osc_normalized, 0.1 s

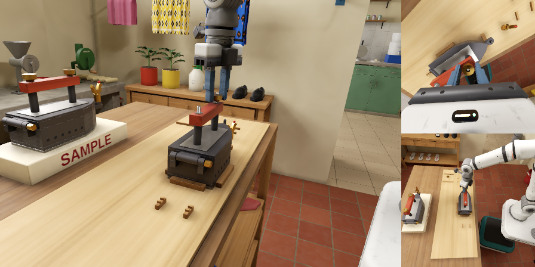R 544 -7 1002, 0 0 -100, -21 -98 0, 33. Camera 175 529 1139, 57 -75 -34, -78 -62 5

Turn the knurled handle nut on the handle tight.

[-0.002, 0.002, 0.002, -0.001, 0.001, 0.004, 0.59]
